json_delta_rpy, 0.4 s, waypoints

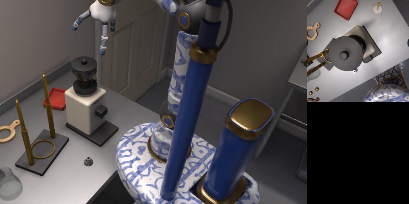R 459 -6 456, 25 6 -97, -80 -55 -24, 142, tips 0 -82 147, 71 41 147, -71 41 147. Base. Camera -325 655 1073, 44 -60 -67, -74 -67 11

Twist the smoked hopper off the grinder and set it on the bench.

{"arm": {"position": {"x": 20.9, "y": 48.5, "z": 8.0}, "rotation": {"roll": 0.1, "pitch": -2.9, "yaw": -5.5}, "index": {"index_x": -0.1, "index_y": 0.0, "index_z": 0.0}, "middle": {"middle_x": 0.1, "middle_y": 0.0, "middle_z": 0.0}}, "base": {"forward": 0.1, "left": 0.0, "turn_left": 0.0}}
